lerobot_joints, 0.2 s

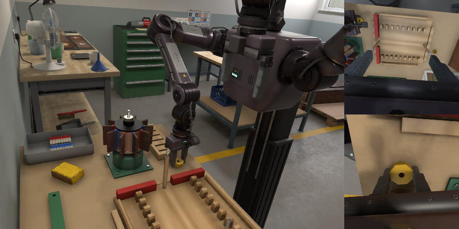R joints 102 5 -129 107 -51 2 -91, 365 -13 17, 0 0 -100, 99 16 0, 40. L joints -3 146 35 115 -78 60 143, 375 239 423, 0 0 -100, 0 100 0, 110. Torso joints 778. Base. Camera 812 688 609, -45 -79 -43, -89 46 9
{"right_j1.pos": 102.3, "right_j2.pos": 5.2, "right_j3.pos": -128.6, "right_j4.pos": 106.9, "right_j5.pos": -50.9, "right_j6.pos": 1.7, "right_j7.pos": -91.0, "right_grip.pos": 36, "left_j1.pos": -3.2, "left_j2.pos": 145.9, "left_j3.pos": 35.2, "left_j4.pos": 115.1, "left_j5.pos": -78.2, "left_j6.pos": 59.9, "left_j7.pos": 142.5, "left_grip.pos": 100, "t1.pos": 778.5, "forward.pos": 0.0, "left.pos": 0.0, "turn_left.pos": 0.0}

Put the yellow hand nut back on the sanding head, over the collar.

{"right_j1.pos": 103.9, "right_j2.pos": 6.0, "right_j3.pos": -127.5, "right_j4.pos": 108.3, "right_j5.pos": -51.8, "right_j6.pos": 2.7, "right_j7.pos": -90.4, "right_grip.pos": 0, "left_j1.pos": -3.2, "left_j2.pos": 145.9, "left_j3.pos": 35.2, "left_j4.pos": 115.1, "left_j5.pos": -78.2, "left_j6.pos": 60.0, "left_j7.pos": 142.6, "left_grip.pos": 100, "t1.pos": 778.5, "forward.pos": 0.0, "left.pos": 0.1, "turn_left.pos": 0.0}
